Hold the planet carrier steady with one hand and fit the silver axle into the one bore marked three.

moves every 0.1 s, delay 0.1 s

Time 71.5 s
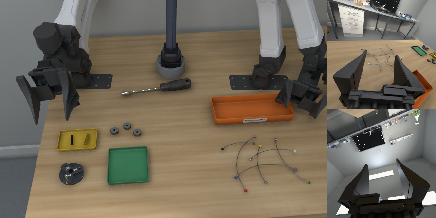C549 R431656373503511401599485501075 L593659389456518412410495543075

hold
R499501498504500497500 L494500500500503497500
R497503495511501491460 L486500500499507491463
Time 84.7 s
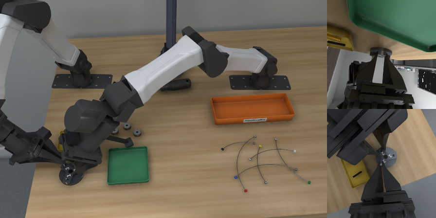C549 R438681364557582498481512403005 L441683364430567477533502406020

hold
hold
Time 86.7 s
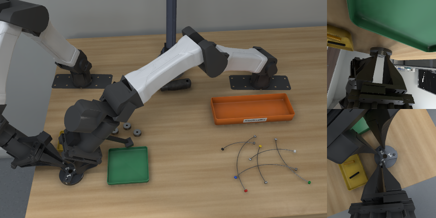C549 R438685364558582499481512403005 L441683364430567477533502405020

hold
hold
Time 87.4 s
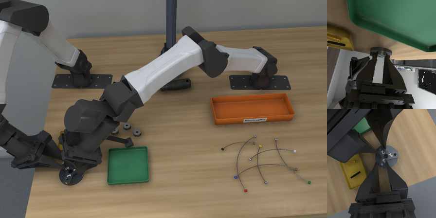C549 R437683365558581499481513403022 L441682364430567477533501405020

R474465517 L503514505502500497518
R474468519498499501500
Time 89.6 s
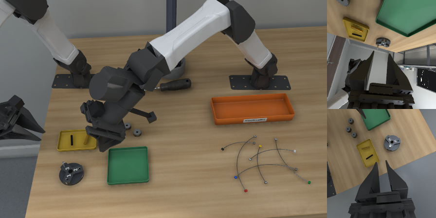C549 R425666375559581498481512403022 L458666371430568477533502406038

done
